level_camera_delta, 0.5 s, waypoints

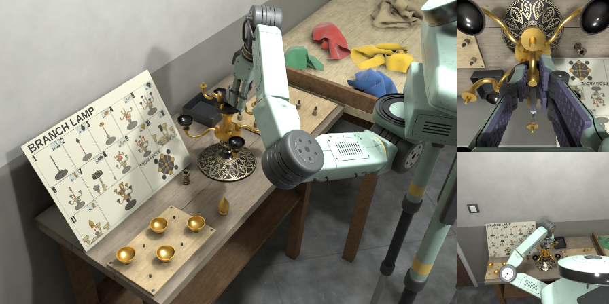R 45 752 1113, -19 97 13, -58 -1 -82, 15. Base. Camera 981, 1 64 77, 100 -2 0

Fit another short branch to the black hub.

R500507500500500500492 B500500500
